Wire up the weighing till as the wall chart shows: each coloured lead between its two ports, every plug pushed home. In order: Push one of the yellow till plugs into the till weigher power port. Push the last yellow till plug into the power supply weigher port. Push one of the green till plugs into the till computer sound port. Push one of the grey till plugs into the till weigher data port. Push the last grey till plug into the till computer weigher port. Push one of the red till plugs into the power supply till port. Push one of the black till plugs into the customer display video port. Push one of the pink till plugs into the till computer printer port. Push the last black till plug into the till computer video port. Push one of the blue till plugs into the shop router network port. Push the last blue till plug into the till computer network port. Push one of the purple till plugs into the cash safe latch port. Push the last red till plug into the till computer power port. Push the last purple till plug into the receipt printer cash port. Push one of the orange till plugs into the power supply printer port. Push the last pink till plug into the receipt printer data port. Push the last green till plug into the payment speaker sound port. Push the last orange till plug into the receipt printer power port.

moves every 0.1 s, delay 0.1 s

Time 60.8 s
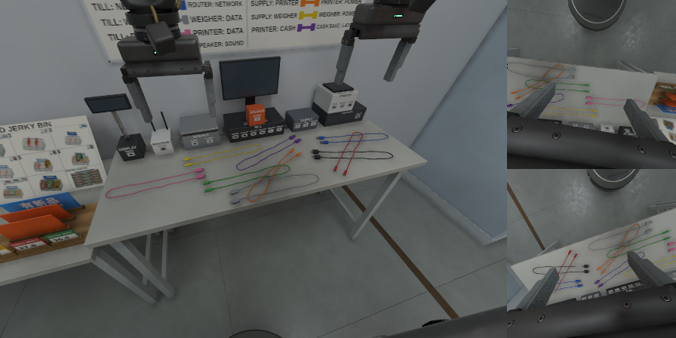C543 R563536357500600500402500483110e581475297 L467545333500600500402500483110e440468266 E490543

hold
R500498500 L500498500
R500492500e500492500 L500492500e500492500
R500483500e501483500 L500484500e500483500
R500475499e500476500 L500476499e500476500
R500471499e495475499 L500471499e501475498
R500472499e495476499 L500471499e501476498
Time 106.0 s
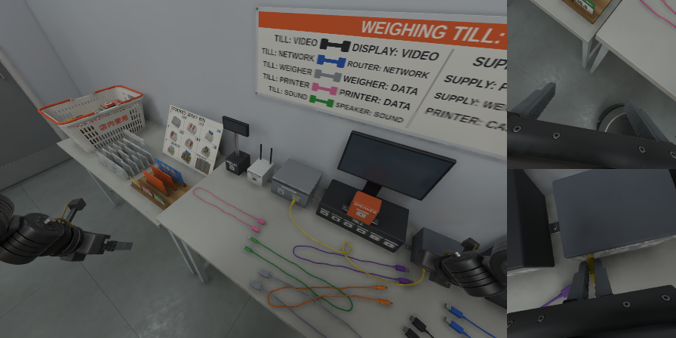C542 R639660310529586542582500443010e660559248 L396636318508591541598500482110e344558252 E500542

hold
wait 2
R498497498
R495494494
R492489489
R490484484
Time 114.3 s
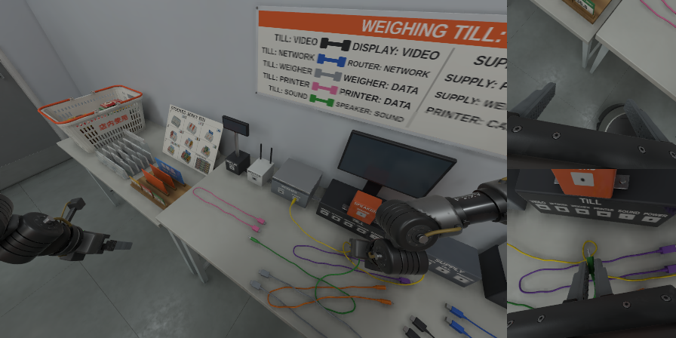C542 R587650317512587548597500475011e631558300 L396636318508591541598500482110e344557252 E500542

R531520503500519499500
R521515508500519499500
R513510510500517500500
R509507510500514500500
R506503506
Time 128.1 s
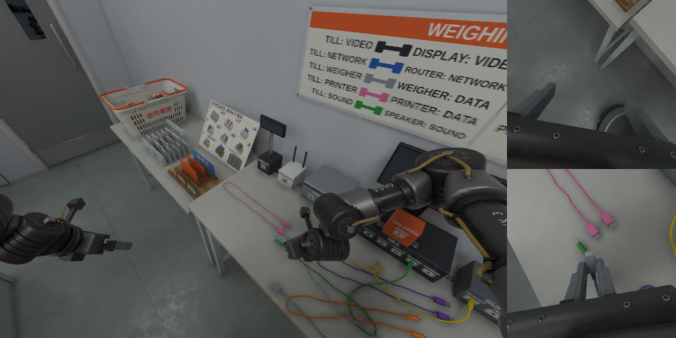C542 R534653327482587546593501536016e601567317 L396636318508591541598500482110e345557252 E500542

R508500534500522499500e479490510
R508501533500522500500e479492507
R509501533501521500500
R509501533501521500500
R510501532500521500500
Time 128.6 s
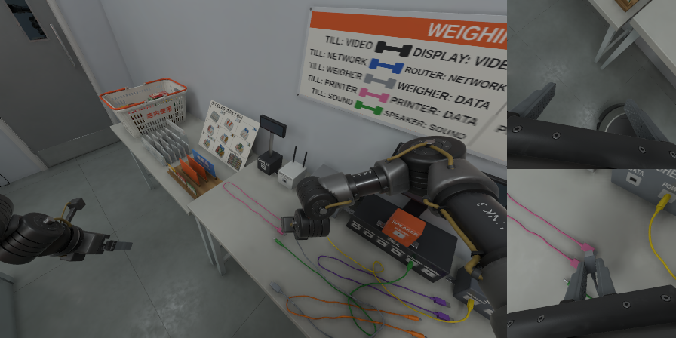C542 R537653342498587550600501504016e591563321 L396636318508591541598500482110e345557252 E500542

R511502531500521500500
R513504531500521500500
R514505529500521499500e481498504
R517507528500522500500e480495504
R519508525501522500500e482499503
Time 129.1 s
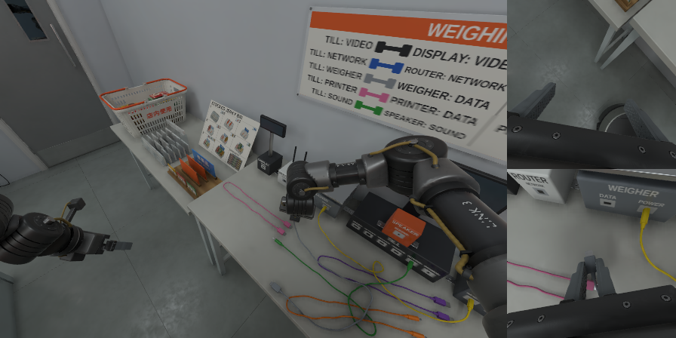C542 R544655359517587546594500465016e584563322 L396636318508591541598500482110e344557252 E500542

R519509520500521500500
R516509514500520500500
R512506509500518500500
R509504505500514500500e485503501
R504501502500508500500
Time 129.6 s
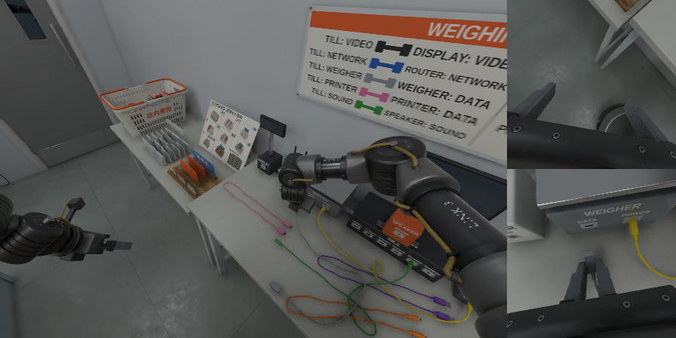C542 R552659368532587538576500434016e576565323 L396636317508591541598500482110e344557252 E500542

R501500501
R500500500
hold
hold
R505500504
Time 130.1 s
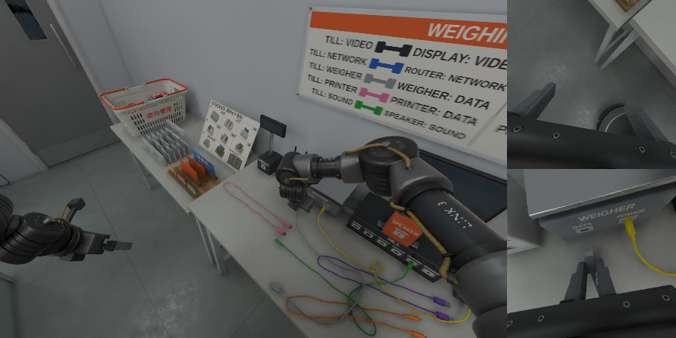C542 R553659369535587535571500429016e574565323 L396636318508591541598500482110e344557252 E500542

R509500508
R512500511
R513500512
R511499511
R508499508
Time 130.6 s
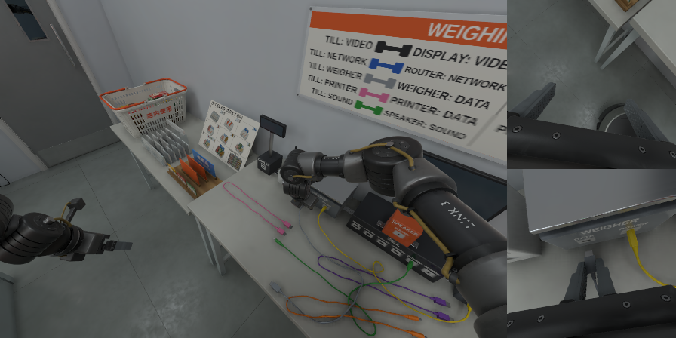C542 R556659372535587535571500429016e576565323 L396636317508591541598500482110e345557252 E500542

R505499505
R504500504
R504500504
R505500504
R506500505
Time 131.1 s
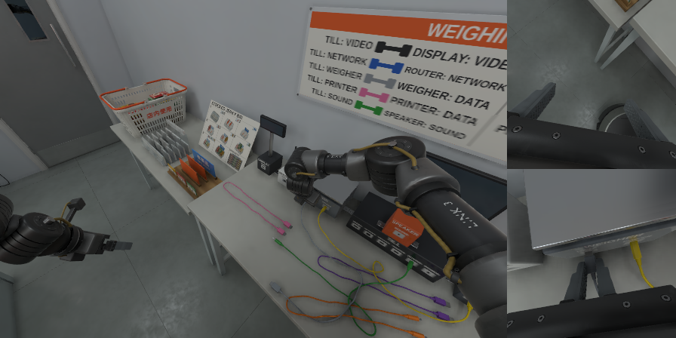C542 R559659375535587535571500429016e577565323 L396636318508591541598500482110e345557252 E500542

R508500507501500499500
R508500508
R509500509
R510500510
R509500509
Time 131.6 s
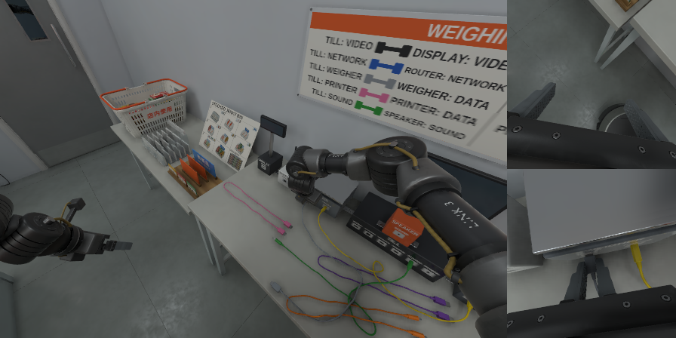C542 R561659377534587534571500429016e578565324 L397636318508591542598500482110e345557252 E500542

hold
hold
R506500506
R503500503
R502500501
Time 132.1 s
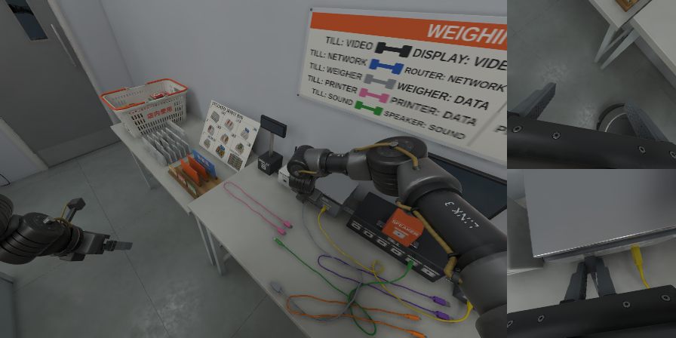C542 R561659377534588534571500430016e578565324 L397636318508591542598500482110e345557252 E500542

R500500500
R500500499
hold
hold
hold
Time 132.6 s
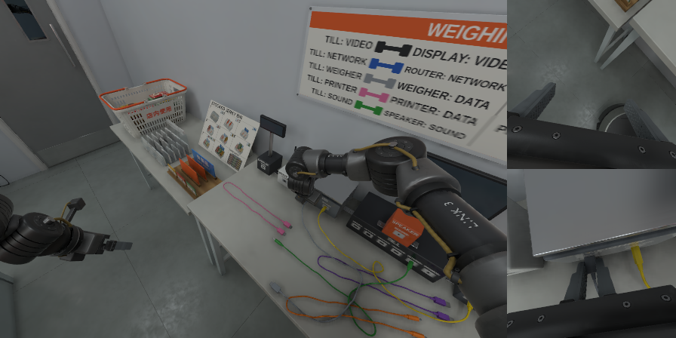C542 R561659376535587536571500429016e577565323 L396636317508591541598500482110e345557252 E500542

hold
hold
hold
R499500498
hold
hold
R500499499500500500500
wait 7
R500500500500500500511
hold
hold
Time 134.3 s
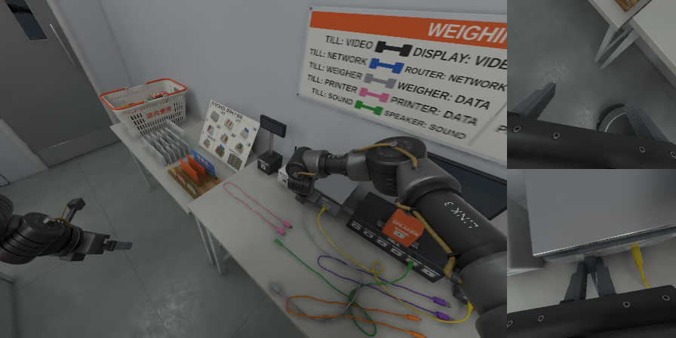C542 R561659376535586536571500429021e578565323 L396636317508591541598500482110e344557251 E500542

hold
hold
R498498498
R495494494
R491489490
R488485487
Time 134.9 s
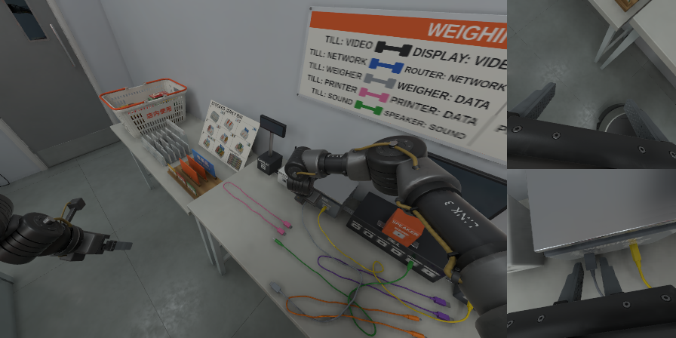C542 R559658375535586536571500430027e577565323 L396636317508591541598500482110e344557252 E500542

R483482482499497500500e498484502
R480481476499492501500e498477502
R479482471499487501500e500470502
R481486467498483501500e503471502
R482491464498480500500e504479500
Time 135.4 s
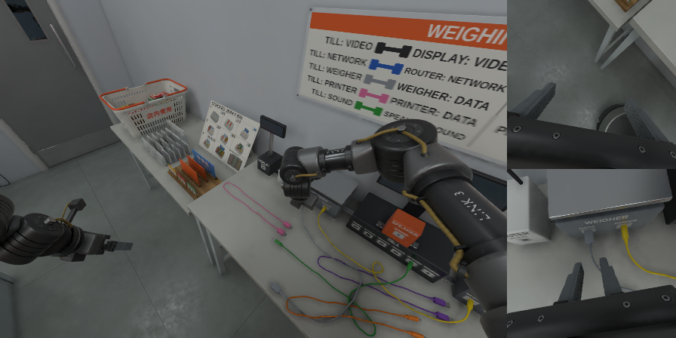C542 R550650364530587540579501439027e577556324 L396636318508591541598500482110e345557252 E500542

R484494463498479500500
R484496462498479501500
R485498461498479501500
R485498461499479501500
R485499460499479500500
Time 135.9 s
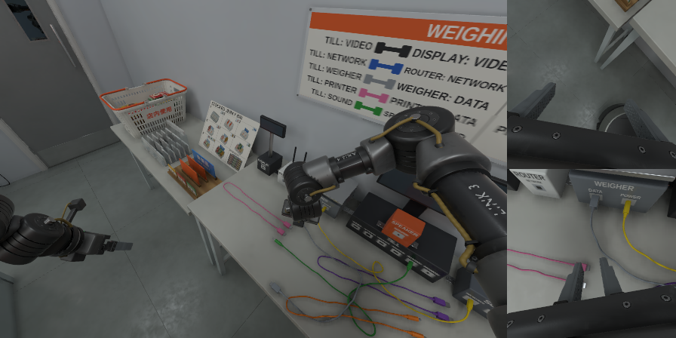C542 R542647346514588545596500471027e580550324 L396637318508591541598500482110e344557252 E500542

R486500460498479500500
R486501460498479500500e496502502
R487501460498479500500e494502501
R487501460498479500500
R487501460498479500500
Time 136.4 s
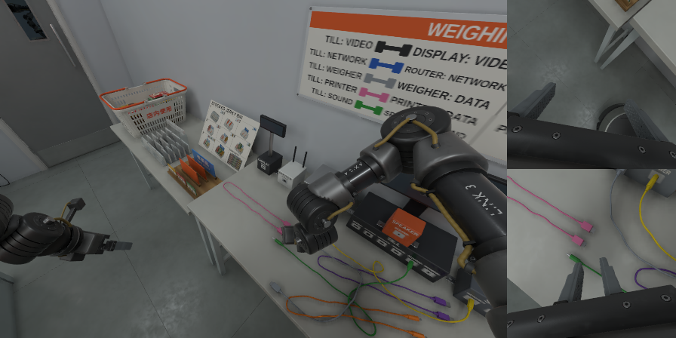C542 R535646326497589545600500507027e579550324 L396636317508591541598500482110e344557252 E500542

R487503459499479500500
R487503459499479499500
R486504458499479499500e473510501
R486505459498479499500e467504501 Le501499500
R487506459498479500500e467506500
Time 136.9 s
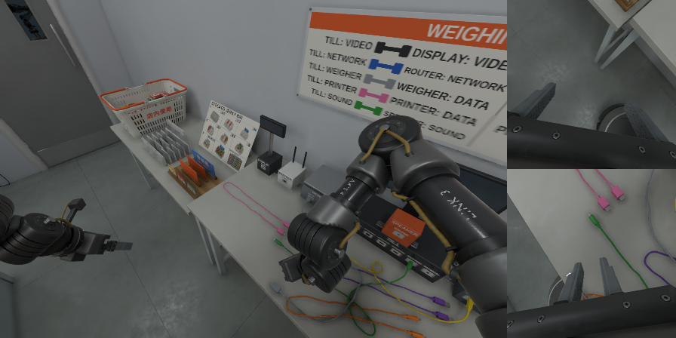C542 R529649306482590540591500541027e571556324 L396637318508591541598500482110e344558252 E500542

R490512464498479499500e485520499
R491515472499479499500e516536498
R494519481499482500500e546545494
R498518490499485500500e562546490
R501511498500490500500e552532490
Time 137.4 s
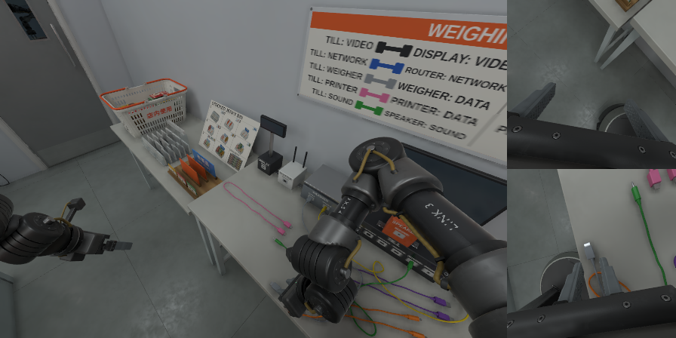C542 R524654292472591530574500568027e570566323 L397636318508591541598500482110e345557252 E500542

R501505500500494500500e530516492
Re511504497
hold
hold
R497503503
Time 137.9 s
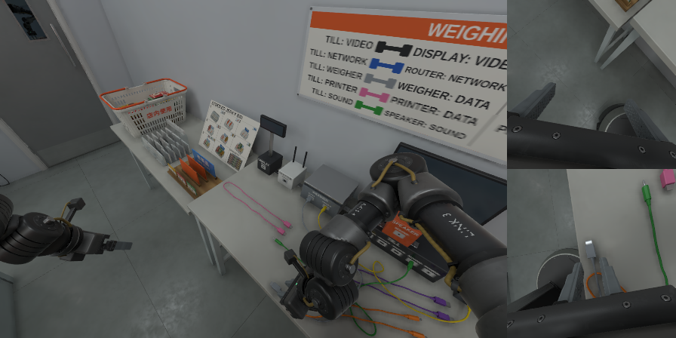C542 R524657292470591527567500575027e583574320 L397636318508591541598500482110e345557252 E500542

R494507507
R491511509
R490514510500499500500
R492516508
R496516504
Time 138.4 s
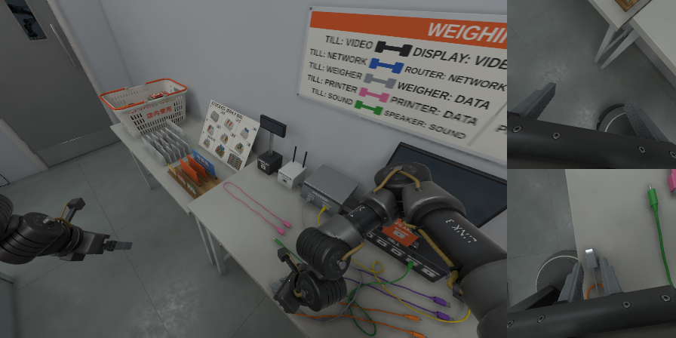C542 R520661296470591527566500575027e586579318 L396636317508591541598500482110e345557252 E500542

R499513501
R500508500
R500504500
hold
hold
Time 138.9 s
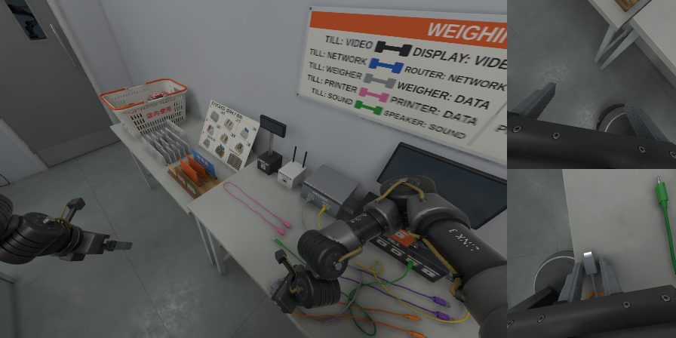C542 R520666296470591527566500575027e591585315 L396636318508591541598500482110e344557252 E500542

R500500500500499500473
hold
hold
hold
hold
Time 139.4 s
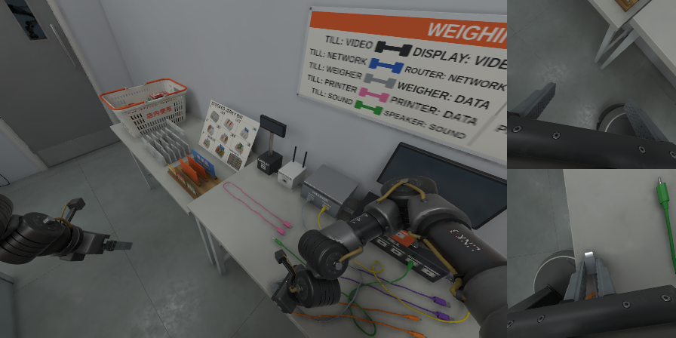C542 R520666296469591527565500576016e591586315 L396636317508591541598500482110e344557252 E500542

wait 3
R496493507
R491485515500501500500
R489475518499506500500
R492469516499511500500
R499464511500516500500
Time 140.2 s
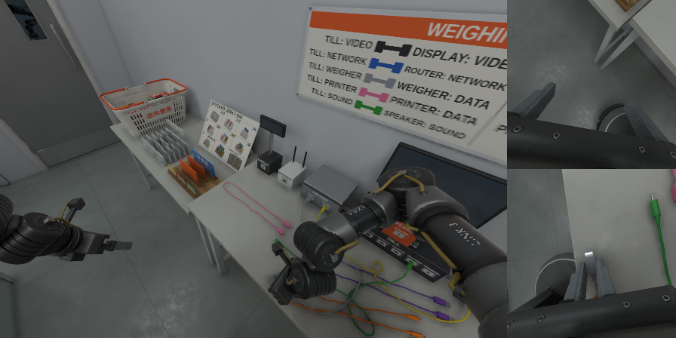C542 R517661301470591527567500574016e587579318 L396636317508591541598500482110e344557252 E500542

R509464508500519499500e452439515
R526472512500521499500e474440510
R540481521500522499500
R550489526500522500500
R554491528500522500500
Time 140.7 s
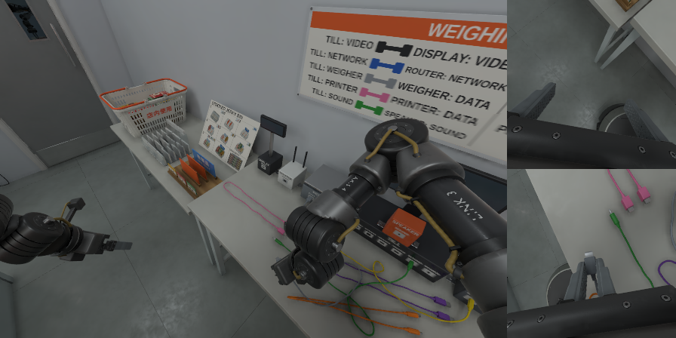C542 R525646307480591535587500549016e576555324 L397636318508591541598500482110e345557252 E500542

R557493525500521500500
R558493521500521499500
R559495516500521499500
R561497511500522500500
R562502504500522500500
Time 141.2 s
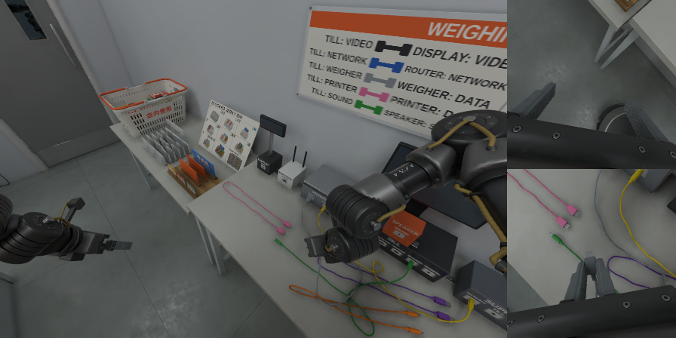C542 R552643319494592540599500515016e603548317 L396636318508591541598500482110e345557252 E500542

R561506498500521500500
R557512493500521499500
R552516490500521499500
R547520491500521499500
R543523494500521500500
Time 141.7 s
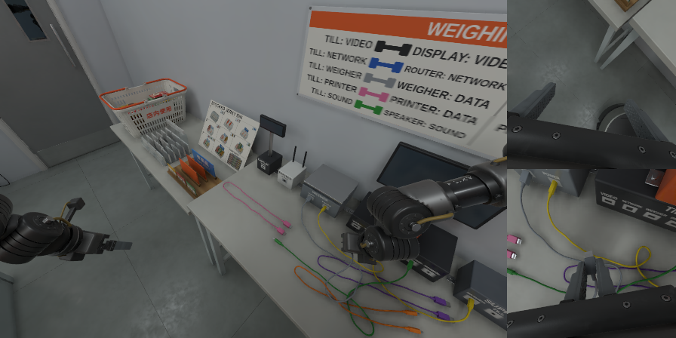C542 R580647318508592539598500478016e626551304 L396636318508591541598500482110e344557252 E500542

R539523500501521500500
R535520504501522500500
R528516504500522500500
R520511503500521500500
R513507502500518499500
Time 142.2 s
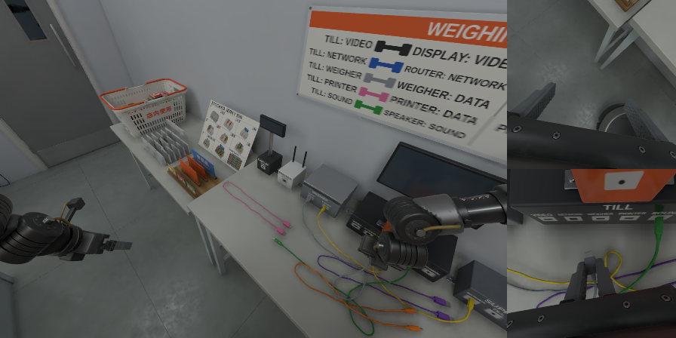C542 R599657317522591534583501445016e635558295 L396635318508591541598500482110e344557252 E500542

R509505502500514499500
R505503502500508500500
hold
hold
hold
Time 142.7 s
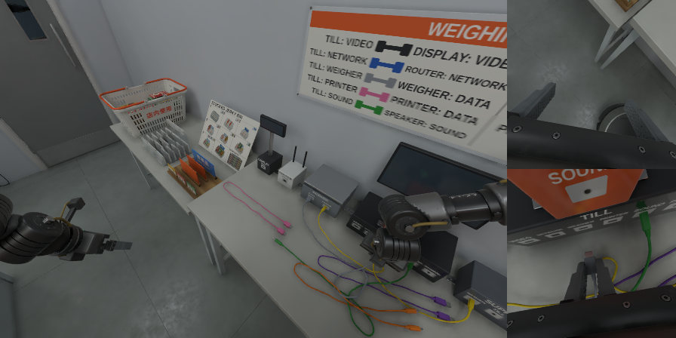C542 R603659318529591529570500429016e633559297 L396636317508591541598500482110e344557252 E500542

hold
R504499505
R509499510
R513499513
R513500513
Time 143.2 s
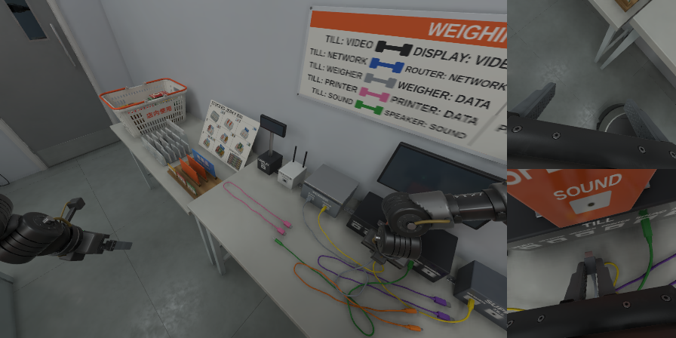C542 R606659320529591529570500429016e634558296 L396636318508591541598500482110e345557252 E500542

R511500510
R507500508e506502493
R505500505e504505493
R504500504e504505494
R504500504e505503495
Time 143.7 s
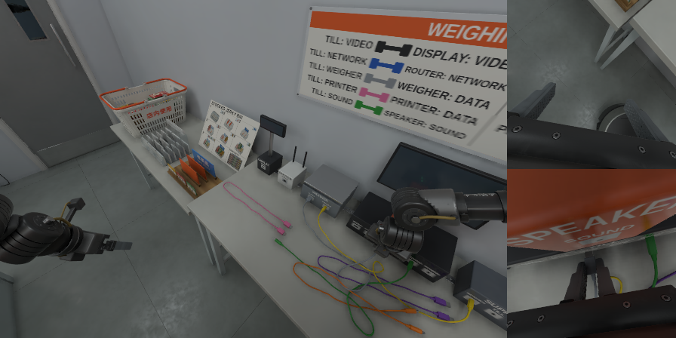C542 R610659324529591529570500429016e638559292 L396636317508591541598500482110e345557252 E500542

R505500504
R506500506
R507500507
R507500508
R508500508
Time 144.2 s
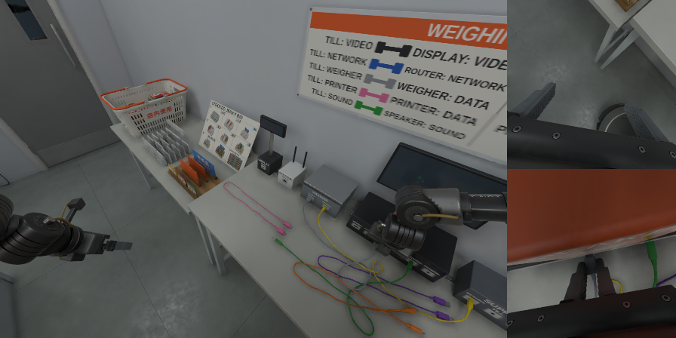C542 R611659326528592528571500429016e640560290 L397636318508591542598500482110e345557252 E500542

R509500509
R510501511
hold
R507500508
R505500506
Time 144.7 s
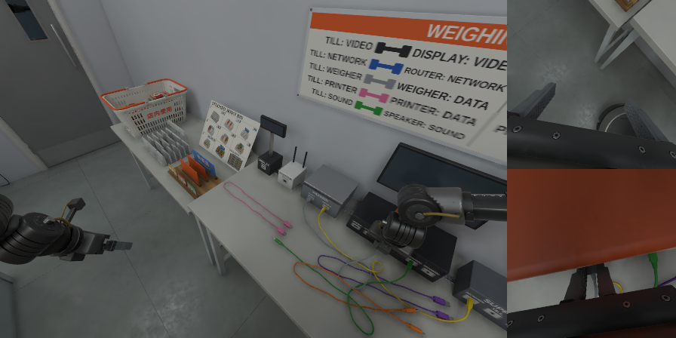C542 R612659327527592527571500429016e641560290 L397636318508591542598500482110e345557253 E500542

R503500503
R501500501
R499500500
hold
R499500500
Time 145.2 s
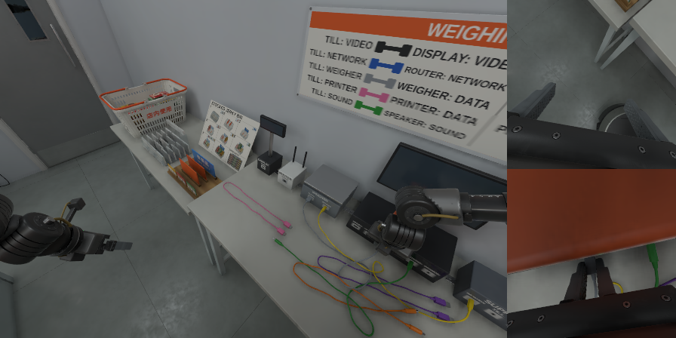C542 R611659326529591529570500429016e640560290 L396636317508591541598500482110e344557252 E500542

hold
hold
R499500499
R498500499
hold
hold
R500500500500500500500
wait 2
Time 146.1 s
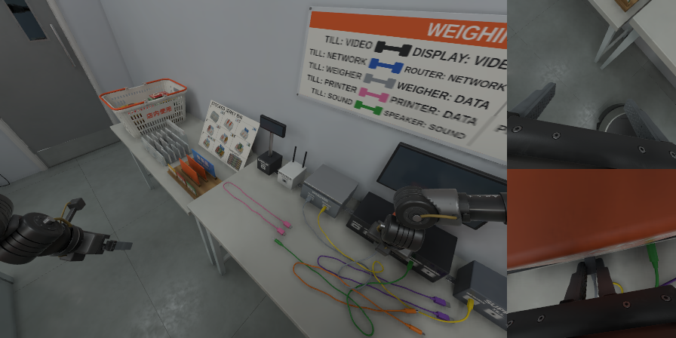C542 R611659326529591529570500429016e639560290 L396636317508591541598500482110e344557252 E500542

hold
R500500500500500500511
hold
hold
hold
R500499499
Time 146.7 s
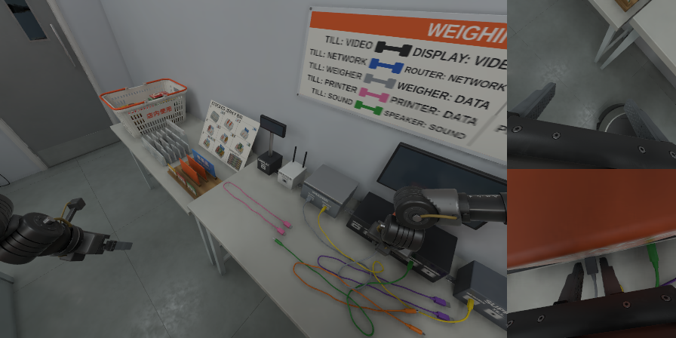C542 R612659326529591529570500429027e639560290 L396636317508591541598500482110e344557252 E500542

R498498498 L501502499500497500500
R496496497499499500500 L501504498500493500500
R494493495499496500500 L503508496500489500500
R493490494500491500503 L503511495500486500460
R492487492500486500500 L504512495500485500460
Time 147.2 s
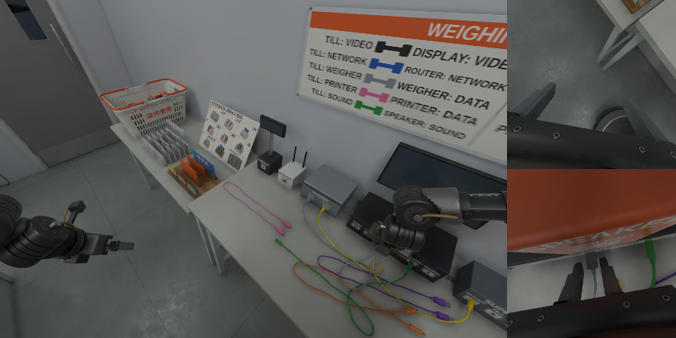C542 R610657325528591530573500431027e639559291 L397638317503591542600500493110e345558254 E500542

R490485492500483500500 L504511495500484500460
R490483491500482500500 L503509495500486500460
R490482492501481500500 L502507496500489500460
R493481492501481500500 L501504498500493501460
R496480492500480500500 L500502499500497501467
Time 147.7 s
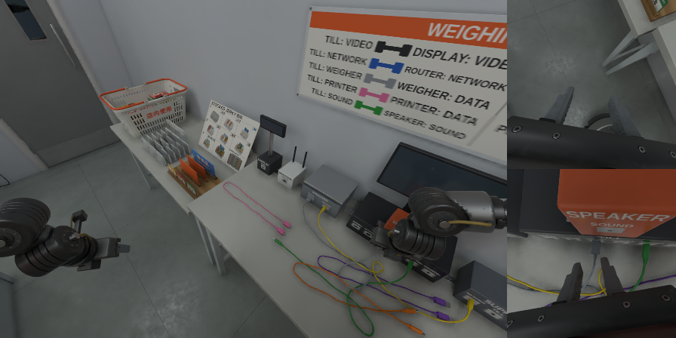C542 R605650321518591537590500456030e644556284 L398643314494591542599499516049e348562262 E500542

R500480493500480500500 L500500500
R503480494500481500500
R506480496501481501500
R507480496501481501500
R507482497501481500500
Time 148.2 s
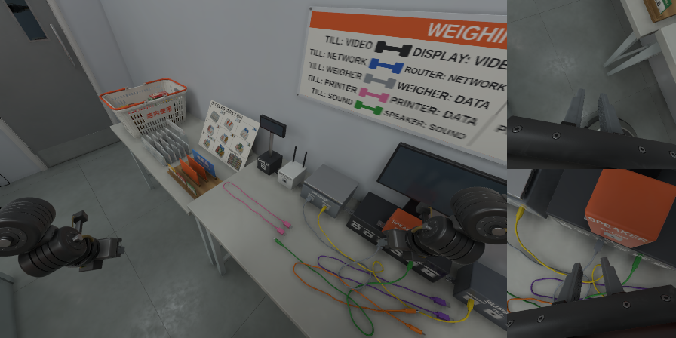C542 R606640318505591541599500487030e654553268 L398643314493591542599500517023e349563264 E500542

R506484497500481500500
R505488498500483500500
R504491498500486500500
R502495499500491500500
hold
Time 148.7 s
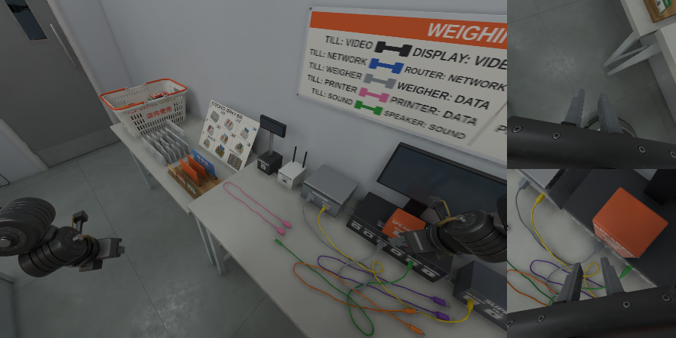C542 R609633316494591542599500515030e659552252 L398643314493591542599500517023e349563264 E500542

hold
hold
B500500499
B500500495
B500500490
B500500483
